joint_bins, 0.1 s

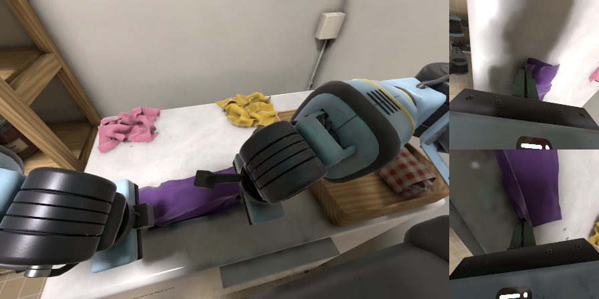R joints 122 35 -88 140 74 -95 15, 380 -112 32, 31 1 -95, 95 -2 31, 2. L joints 140 30 -106 139 -101 79 19, 377 102 30, 30 0 -95, 95 -1 30, 2. Torso joints 341. Base. Camera 212 -21 390, 65 -18 -74, -26 -96 0

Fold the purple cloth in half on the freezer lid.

127 128 127 129 127 128 129 0 127 127 127 128 128 128 129 0 128 128 128 128
